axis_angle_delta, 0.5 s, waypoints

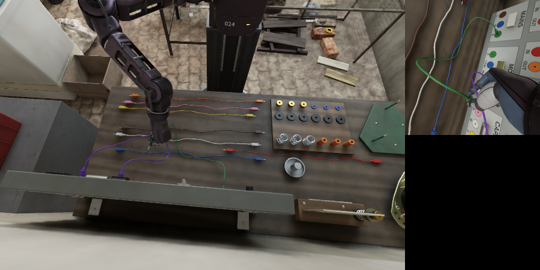R 544 -267 116, 21 -62 -76, 69 64 -34, 0, tips 5 29 104, 14 45 106, 5 38 53, -9 36 47, -19 35 43. Base. Camera 750 -63 739, -36 -6 -93, -9 100 -3

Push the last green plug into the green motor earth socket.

position: 0.0 9.9 -1.7; rotation: 0.12 -0.02 0.99 30.3; thumb: 0.9 2.3 -0.8; index: 0.4 -2.1 -1.0; middle: 0.0 0.0 0.0; ring: 0.0 0.0 0.0; little: 0.0 0.0 0.0
base: 0.0 0.0 -0.1
